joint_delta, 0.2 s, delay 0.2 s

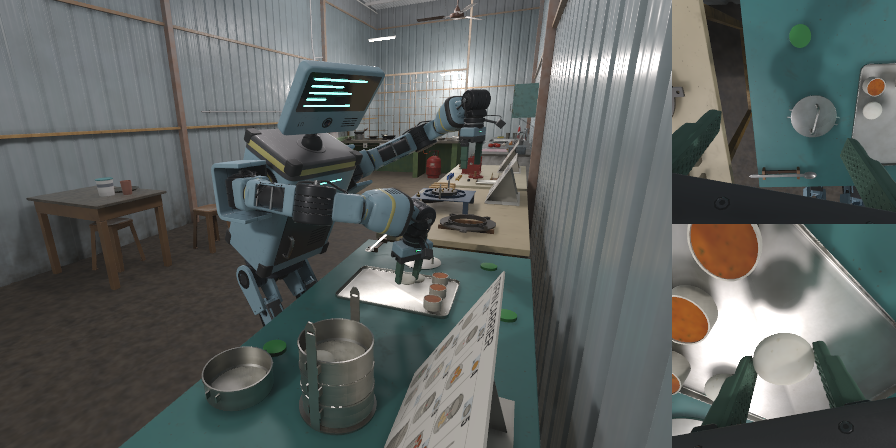R joints 119 12 -104 83 107 -77 91, 480 0 68, -19 8 -98, -38 -92 0, 52. L joints 148 55 -95 82 -74 114 -149, 499 391 365, -1 0 -100, 0 -100 0, 110. Torso joints 414. Base. Camera 986 -897 534, -63 72 -28, 76 65 -3

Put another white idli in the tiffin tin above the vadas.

R547631507563526469490498 L498500499501500498500500 T501 B500500500
